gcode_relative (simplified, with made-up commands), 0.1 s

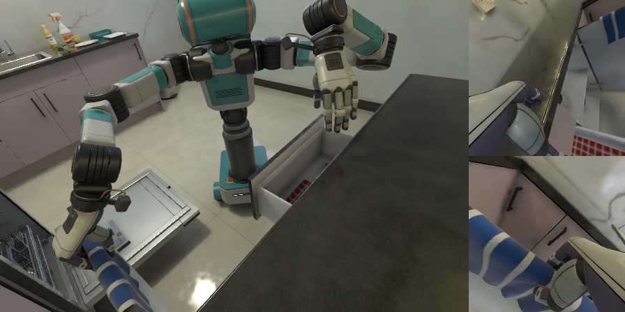R 806 -277 774, 0 0 -100, 72 -70 0, 18, tips 15 24 123, 21 58 122, 4 57 124, -13 57 120, -27 59 108. L 557 254 905, 0 0 -100, -100 0 0, 93, tips 15 10 122, 21 -103 119, 4 -105 123, -13 -106 119, -28 -102 98. Camera 1045 78 1208, -77 -9 -63, 1 99 -15

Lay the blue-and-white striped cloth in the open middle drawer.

T1 G91 G1 X-0.5 Y-0.2 Z5.9 A0.0 B0.0 C0.0 S3.4
T1 M100 (index) 0.0 1.8 1.1
